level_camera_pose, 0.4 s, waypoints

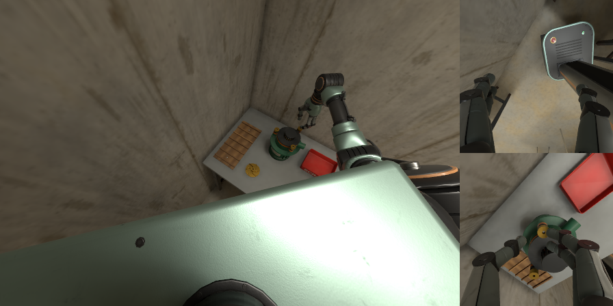R 371 639 487, 0 100 0, 26 0 -96, 32, tips 0 -25 145, 12 24 146, -12 24 146. L -273 813 -107, 0 100 0, 100 0 -4, 126, tips 0 75 146, 12 -74 147, -12 -74 147. Base. Camera 867, 0 90 44, 100 0 0
R593660372500600500526500404032t500500500i500500500m500500500 L432703223500600500600500496126t500500500i500500500m500500500 B500500500

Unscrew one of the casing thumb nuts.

R593669368500600500525500403032t500499500
